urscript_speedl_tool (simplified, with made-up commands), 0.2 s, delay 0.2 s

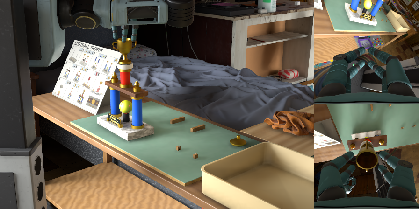R -118 289 1648, -1 100 0, 47 0 -88, 57, tips 19 -36 131, 19 36 131, -19 37 131, -19 -37 131. L -485 526 1603, 86 50 -13, 15 -49 -86, 5, tips 19 11 131, 19 -10 131, -19 -12 131, -19 11 131. Base. Camera 654, 0 31 95, 100 0 0

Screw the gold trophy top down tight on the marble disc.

right: speedl(in_tool([-0.002, -0.004, 0.001, 0.00, 0.00, 0.00]), a=5)
right: rq_move(127)
right: set_thumb([0.000, 0.000, 0.000])
right: set_index([0.000, 0.000, 0.000])
right: set_middle([0.000, 0.000, 0.000])
right: set_ring([0.000, 0.000, 0.000])
left: speedl(in_tool([0.000, 0.000, 0.000, 0.00, 0.00, 0.00]), a=5)
left: rq_move(243)
left: set_thumb([0.000, 0.000, 0.000])
left: set_index([0.000, 0.000, 0.000])
left: set_middle([0.000, 0.000, 0.000])
left: set_ring([0.000, 0.000, 0.000])
set_base([0.000, 0.000, 0.00])
